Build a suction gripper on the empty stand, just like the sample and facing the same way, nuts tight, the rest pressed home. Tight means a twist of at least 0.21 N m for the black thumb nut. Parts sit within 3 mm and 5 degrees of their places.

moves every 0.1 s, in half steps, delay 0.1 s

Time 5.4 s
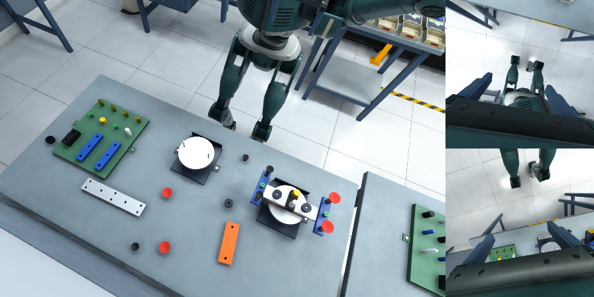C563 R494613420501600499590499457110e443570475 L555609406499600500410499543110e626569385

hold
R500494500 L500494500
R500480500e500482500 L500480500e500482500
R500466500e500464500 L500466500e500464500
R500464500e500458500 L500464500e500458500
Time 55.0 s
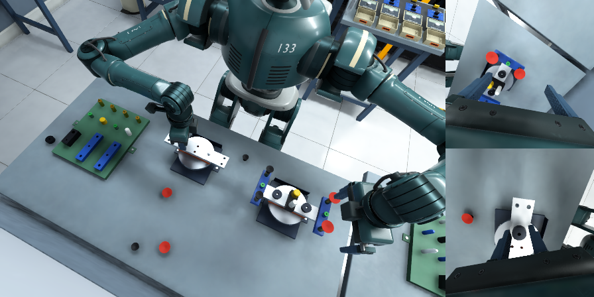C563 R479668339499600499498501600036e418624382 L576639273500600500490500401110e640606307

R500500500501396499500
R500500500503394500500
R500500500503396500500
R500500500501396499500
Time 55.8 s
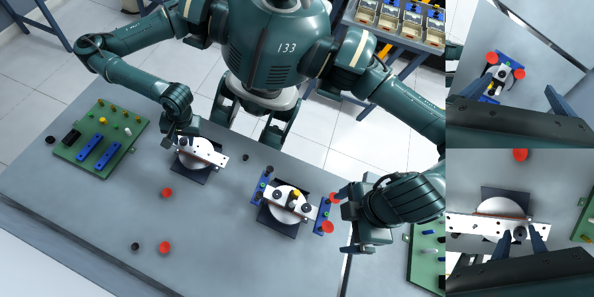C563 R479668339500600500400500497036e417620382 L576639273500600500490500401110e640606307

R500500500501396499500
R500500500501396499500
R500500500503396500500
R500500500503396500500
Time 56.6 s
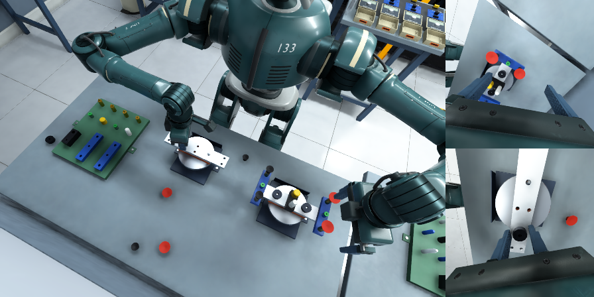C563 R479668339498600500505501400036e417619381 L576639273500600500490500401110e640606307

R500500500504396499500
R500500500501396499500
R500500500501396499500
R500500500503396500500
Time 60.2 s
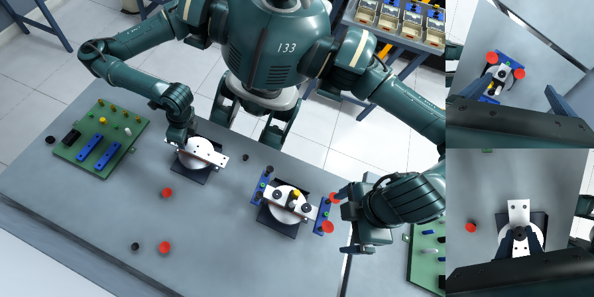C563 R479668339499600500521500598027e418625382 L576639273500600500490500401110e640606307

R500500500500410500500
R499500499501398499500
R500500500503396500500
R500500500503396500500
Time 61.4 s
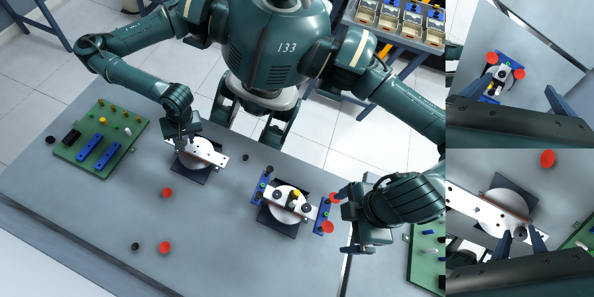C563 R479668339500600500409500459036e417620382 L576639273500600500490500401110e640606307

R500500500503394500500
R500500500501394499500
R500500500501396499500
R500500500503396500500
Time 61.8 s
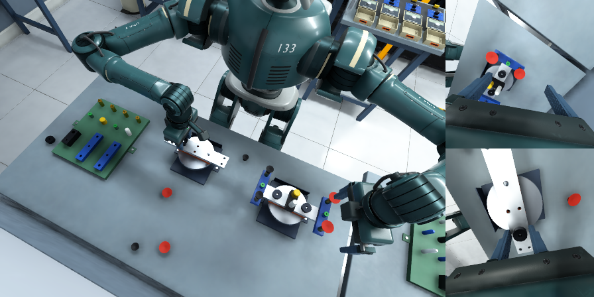C563 R479668339499600500475500403036e417619382 L576639273500600500490500401110e640606307

R500500500503396500500
R500500500503396500500
R500500500503396500500
R500500500501396499500e499488501
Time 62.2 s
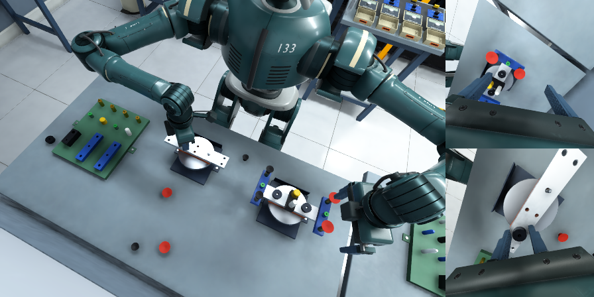C563 R479668339499600500543501410036e417618381 L576639273500600500490500401110e640606307

R500500500501396499500
R500500500503396500500
R500500500503410500479
R500500500500484500500
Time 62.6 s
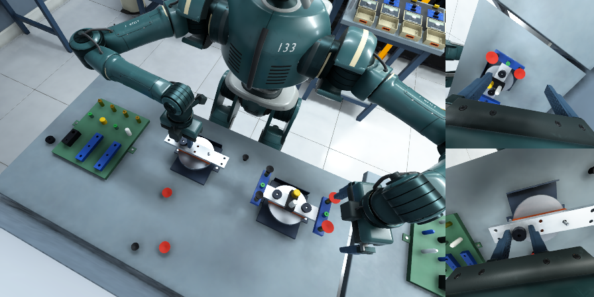C563 R479668339498600500594501467036e417616381 L576639273500600500490500401110e640606307

R500500500499564501500
R503500500497602500500
R503500500497610500500
R503500500497610500500e501502499
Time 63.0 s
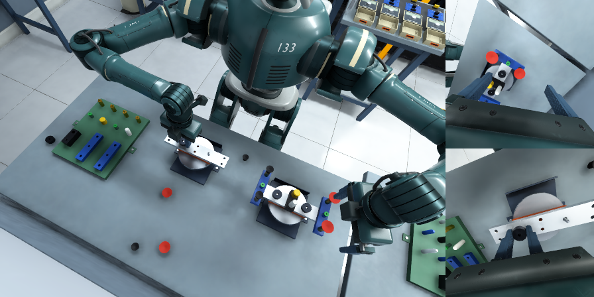C563 R479668339498600500583501444027e417617382 L576639273500600500490500401110e640606307

R503500500497610500500
R503500500497610500500
R503500500497610500500
R503500500497610500500
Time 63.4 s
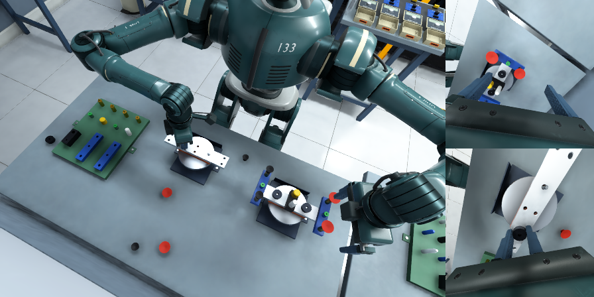C563 R479668339499600501516501401026e417618382 L576639273500600500490500401110e640606307

R503500500497610500500
R503500500496610501500e499500501
R503498500496610501500
R503498500496612501500
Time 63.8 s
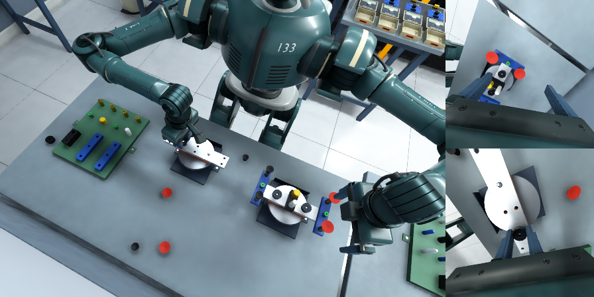C563 R479668339499600501439501421026e417619382 L576639273500600500490500401110e640606307

R503498500496610501500
R503498500496610501500
R503498500496610501500
R503498500496610501500
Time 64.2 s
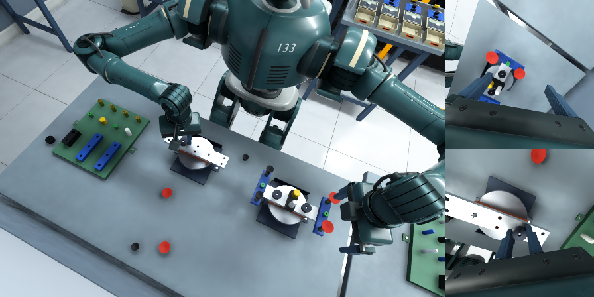C563 R479668339500600501400500492026e417621382 L576639273500600500490500401110e640606307

R503498500497610503500e503504497
R501498499499610501500
R501498499499610501500
R501498499497610503500
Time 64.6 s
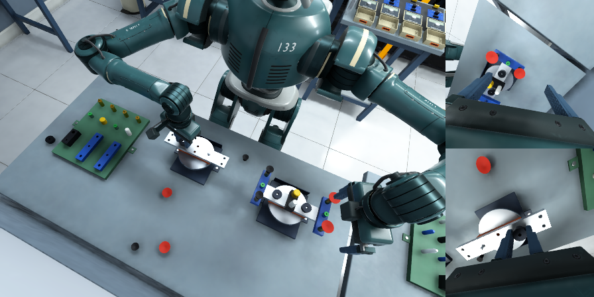C563 R479668339500600500426500567026e417622383 L576639273500600500490500401110e640605307

R501498499496610501500e501504499
R501498499496610501500
R501498499497600500500
R501498499497562500500
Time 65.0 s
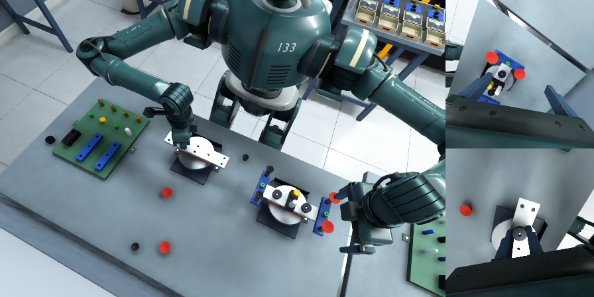C563 R479668339499600500500500600026e418624382 L576639273500600500490500401110e640606307

R501498499497522500500
hold
hold
R501500499500484500510
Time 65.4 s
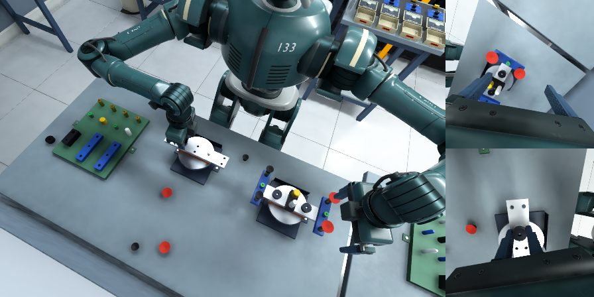C563 R479668339499600500528500596026e418625382 L576639273500600500490500401110e640606307

R503500500500464500500
R501500501500434500500
R499500501501408499500
R497500500501396499500e497488503
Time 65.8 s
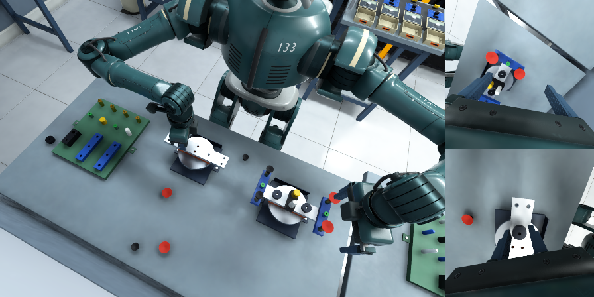C563 R479668339499600499500501600036e418624382 L576639273500600500490500401110e640606307

R500500500501396499500
R500500500503396500500
R500500500503394500500
R500500500501394499500
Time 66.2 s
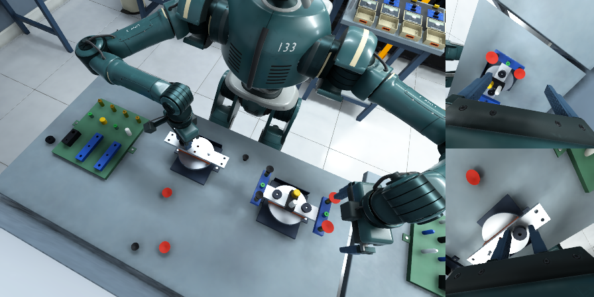C563 R479668339500600500429500571036e418622382 L576639273500600500490500401110e640605307

R500500500501396499500
R500500500503396500500
R501500499503394500500e499486496
R500500500501394499500
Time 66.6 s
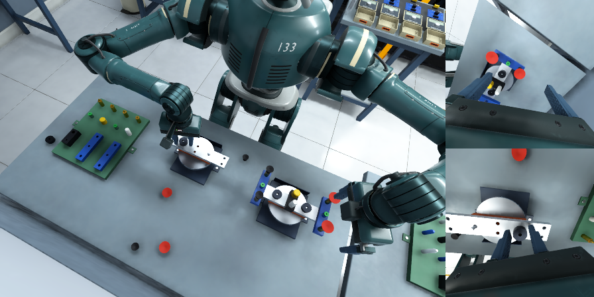C563 R479668339500600500400500498036e417621382 L576639273500600500490500401110e640606307

R499500501501396499500
R500500500503396500500
R500500500503396500500
R500500500503396500500
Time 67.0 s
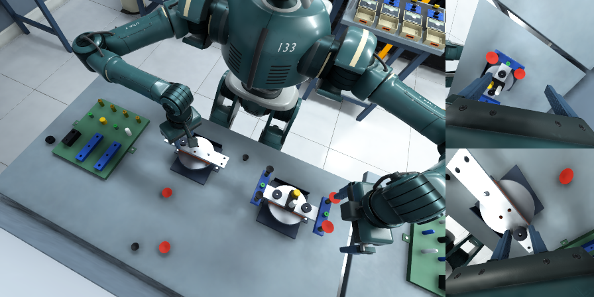C563 R479668339499600501439500421036e417619382 L576639273500600500490500401110e640606307

R500500500501394499500
R500500500501394499500
R500500500503396500500
R500500500503396500500
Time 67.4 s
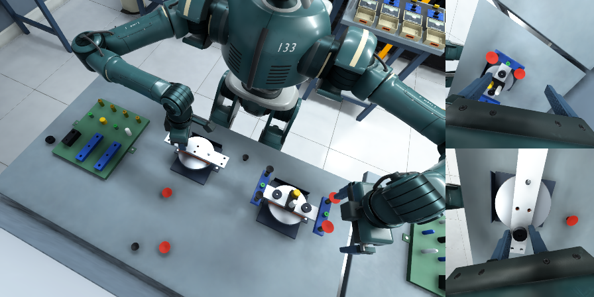C563 R479668339499600500504500400036e417618382 L576639273500600500490500401110e640606307

R500498500503394500500e499488499
R500500500503394500500
R500500500503396500500
R500500500501396499500
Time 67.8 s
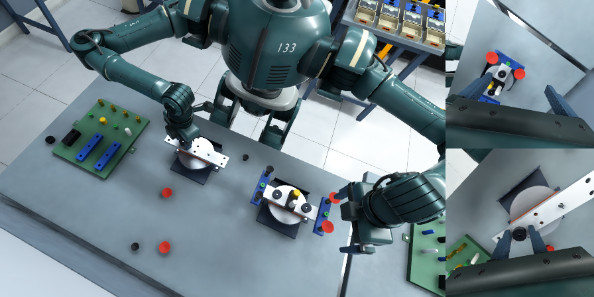C563 R479668339498600500581502441036e417617381 L576639273500600500490500401110e640606307

R500500500501410499479
R500500500500484500500
R500500500500566500500
R501500499499602501500e500500497
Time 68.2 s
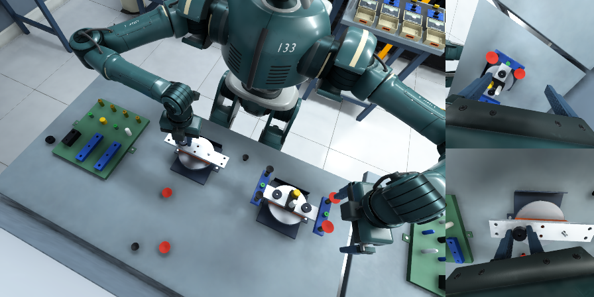C563 R479668339498600499598501479027e417616382 L576639273500600500490500401110e640606307

R501500499497608500500
R501500499497610500500
R501500499497608500500
R503500500497608500500
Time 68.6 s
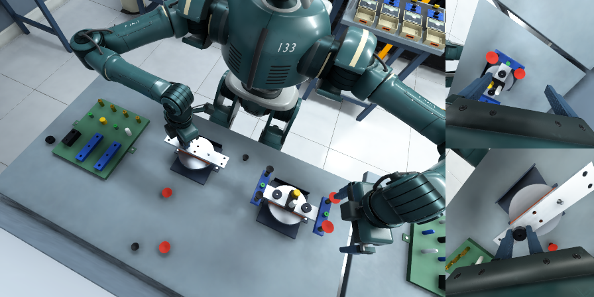C563 R479668339499600500553501415026e417617382 L576639273500600500490500401110e640606307

R503500500497608500500
R503500500497608500500e500500500
R503500500496608501500
R503500500496608501500
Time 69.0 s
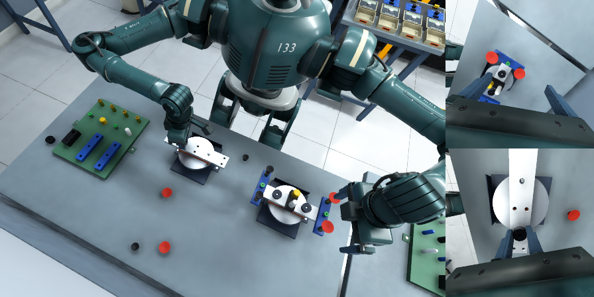C563 R479668339499600501474501403026e417618382 L576639273500600500490500401110e640606307

R501500501497608500500
R501498501497608500500
R501498501496608501500
R503498500496608501500
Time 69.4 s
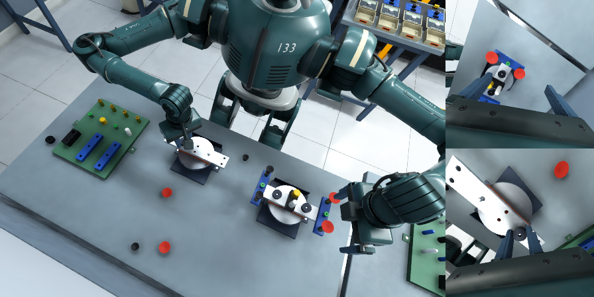C563 R479668339500600501412500453026e417620382 L576639273500600500490500401110e640606307

R503498500497606503500
R503498500497606503500e500498497
R503498500496608501500
R503498500496608501500
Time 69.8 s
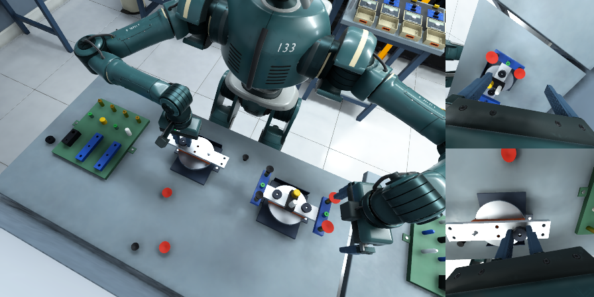C563 R479668339500600500409500542026e417621383 L576639273500600500490500401110e640606307

R503498500499608501500
R503498500497608500500
R503498500497608500500
R503498500497608500500
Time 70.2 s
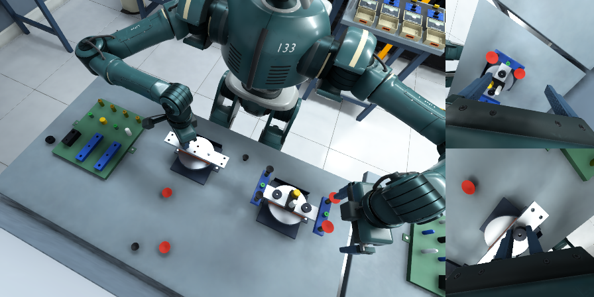C563 R479668339499600499459500591026e418623383 L576639273500600500490500401110e640606307

R503498500497600500500
R503498500497562500500
R503498500497522500500
hold
